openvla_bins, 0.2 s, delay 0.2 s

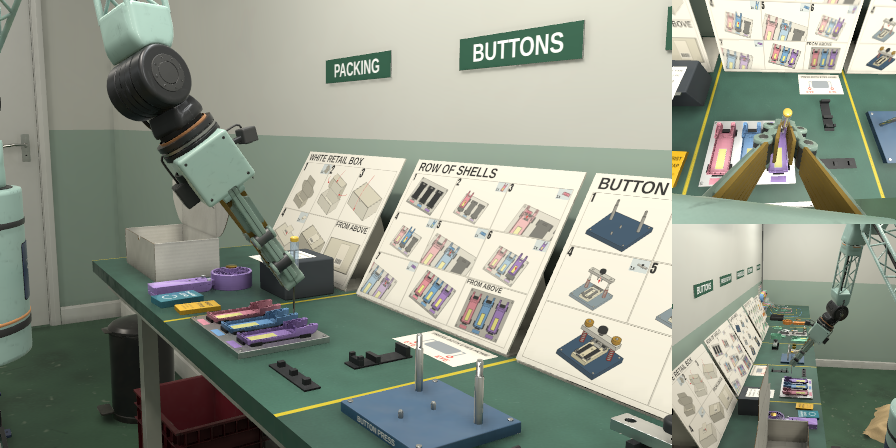R -77 72 1058, 52 77 36, 38 17 -91, 11. Camera 1142, 0 -99 -15

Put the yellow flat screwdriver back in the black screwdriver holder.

136 132 124 157 158 146 0
